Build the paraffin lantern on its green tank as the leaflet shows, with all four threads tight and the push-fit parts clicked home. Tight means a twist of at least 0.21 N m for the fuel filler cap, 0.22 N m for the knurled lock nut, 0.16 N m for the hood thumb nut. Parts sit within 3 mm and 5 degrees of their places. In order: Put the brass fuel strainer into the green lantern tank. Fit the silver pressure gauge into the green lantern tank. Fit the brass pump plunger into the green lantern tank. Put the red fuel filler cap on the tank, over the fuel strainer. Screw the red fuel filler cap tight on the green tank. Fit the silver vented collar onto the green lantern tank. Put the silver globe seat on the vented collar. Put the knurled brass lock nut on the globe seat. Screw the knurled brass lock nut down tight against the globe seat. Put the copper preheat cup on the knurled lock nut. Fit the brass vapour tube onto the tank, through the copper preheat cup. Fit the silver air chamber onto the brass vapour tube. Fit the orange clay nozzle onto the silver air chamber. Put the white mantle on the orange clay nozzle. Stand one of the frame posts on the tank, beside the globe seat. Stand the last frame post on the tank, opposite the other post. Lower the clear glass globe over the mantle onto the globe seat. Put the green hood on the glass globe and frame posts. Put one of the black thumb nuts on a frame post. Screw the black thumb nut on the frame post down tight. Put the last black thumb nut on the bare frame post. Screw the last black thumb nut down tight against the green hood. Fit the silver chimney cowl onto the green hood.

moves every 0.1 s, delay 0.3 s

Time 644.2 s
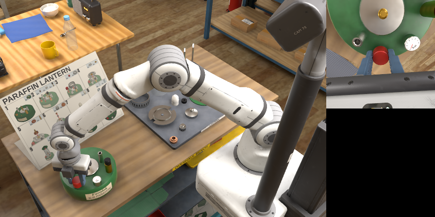C544 R430743416500600500589500455031e505631426

R499506500500556500500
R499506501501556500500
R499506501501556500500
R499506501501556500500
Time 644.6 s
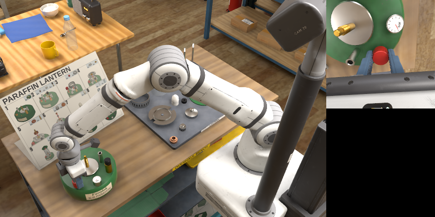C544 R430743416500600500540500408031e505631426

R499506501500556499500
R499506501500556499500
R499506502501556499500
R499506502501555500500
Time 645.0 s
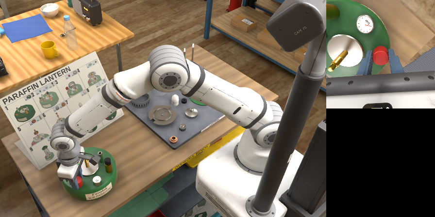C544 R430743416500600499453499412031e505631426

R499506502501555499500
R499506502501556499500
R499506502501556499500
R500506502501556499500
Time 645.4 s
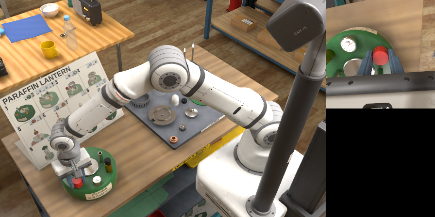C544 R430743416500600499408499462031e505631426

R500506502501556499500
R500506502501556499500
R500506502501556499500
R500506502501552499510
